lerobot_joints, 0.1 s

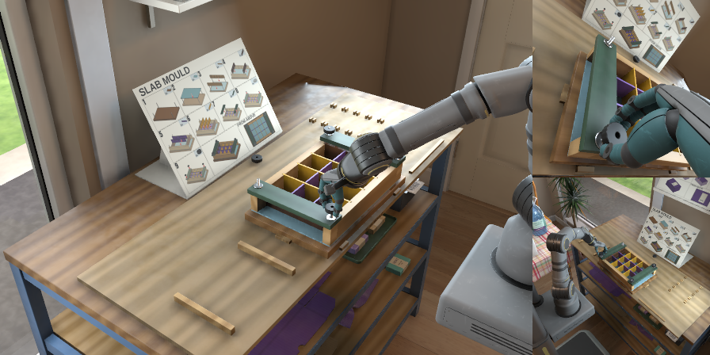R joints -45 8 -10 115 -43 50 93, 439 164 127, -1 1 -100, 86 -52 -1, 22, tips 12 21 105, 20 55 105, 6 56 106. Torso joints 541. Base. Camera -44 1048 879, 49 -67 -56, -81 -59 -1
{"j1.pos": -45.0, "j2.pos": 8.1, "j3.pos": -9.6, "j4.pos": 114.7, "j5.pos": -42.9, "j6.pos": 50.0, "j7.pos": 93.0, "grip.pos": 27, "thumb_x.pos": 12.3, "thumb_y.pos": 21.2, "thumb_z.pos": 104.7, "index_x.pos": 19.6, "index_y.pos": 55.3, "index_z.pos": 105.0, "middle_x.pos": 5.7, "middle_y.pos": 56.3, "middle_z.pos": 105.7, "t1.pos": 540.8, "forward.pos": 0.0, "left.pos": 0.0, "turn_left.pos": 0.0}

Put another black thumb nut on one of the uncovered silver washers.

{"j1.pos": -45.3, "j2.pos": 8.3, "j3.pos": -9.6, "j4.pos": 115.1, "j5.pos": -43.9, "j6.pos": 50.0, "j7.pos": 94.1, "grip.pos": 8, "thumb_x.pos": 13.0, "thumb_y.pos": 34.3, "thumb_z.pos": 101.7, "index_x.pos": 18.5, "index_y.pos": 49.4, "index_z.pos": 103.2, "middle_x.pos": 5.2, "middle_y.pos": 48.6, "middle_z.pos": 102.9, "t1.pos": 540.8, "forward.pos": -0.1, "left.pos": 0.0, "turn_left.pos": 0.0}
